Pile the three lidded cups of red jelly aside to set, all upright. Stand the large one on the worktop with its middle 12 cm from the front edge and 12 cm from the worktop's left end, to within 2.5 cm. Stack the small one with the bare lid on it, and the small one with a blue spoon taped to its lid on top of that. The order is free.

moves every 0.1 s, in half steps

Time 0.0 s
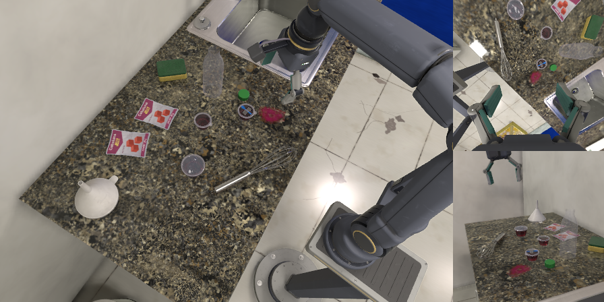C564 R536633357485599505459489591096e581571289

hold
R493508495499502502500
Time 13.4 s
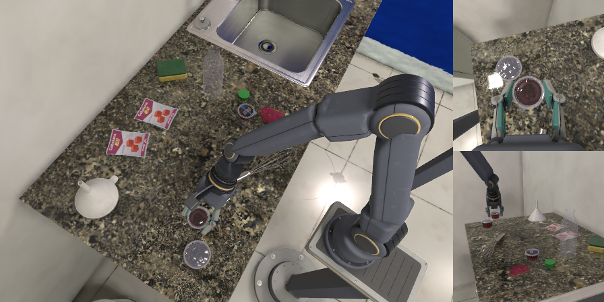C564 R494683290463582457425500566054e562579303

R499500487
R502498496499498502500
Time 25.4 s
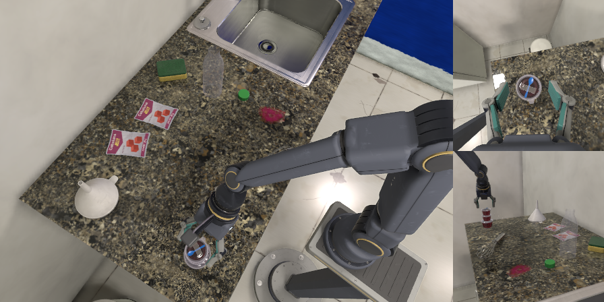C564 R495671273464583457424500564074e567574290

R517414520
R518420523
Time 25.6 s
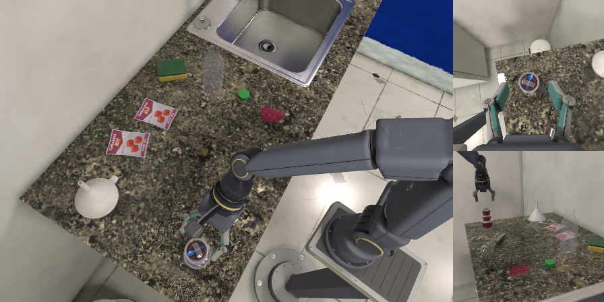C564 R497662275464583457424500564074e575571285

R516438520
R511460515
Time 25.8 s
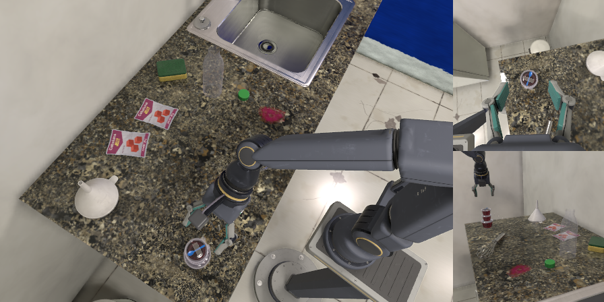C564 R498655277464583457424500565074e580571282

R506480507
hold
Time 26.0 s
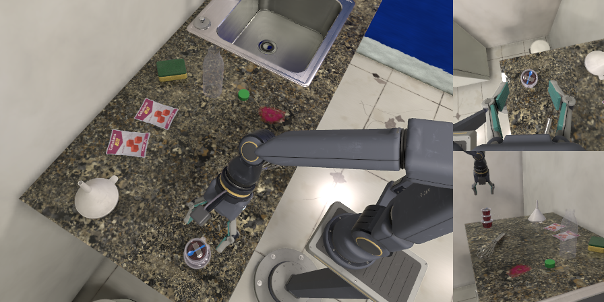C564 R499654278464583457424500564074e581570281

hold
hold
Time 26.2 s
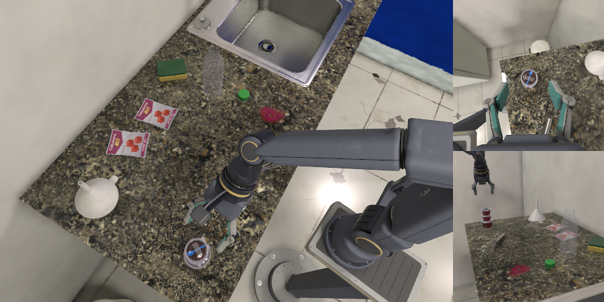C564 R499654278464583457424500564074e581570281

hold
hold
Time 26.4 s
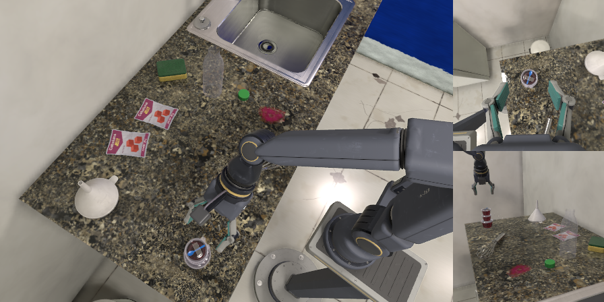C564 R499654278464583457424500564074e581570281

hold
hold
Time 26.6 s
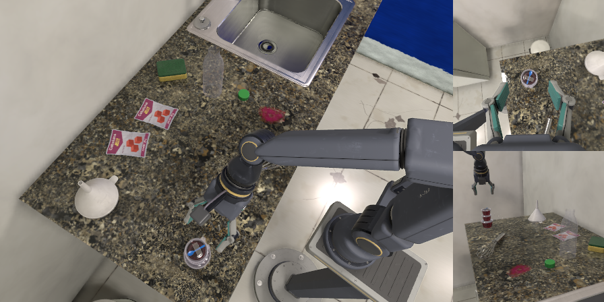C564 R499654278464583457424500564074e581570281

hold
hold
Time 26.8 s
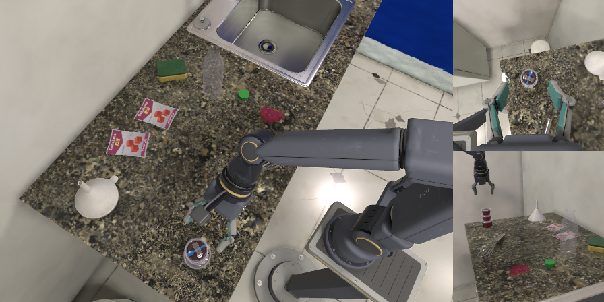C564 R499654278464583457424500564074e581570281

done
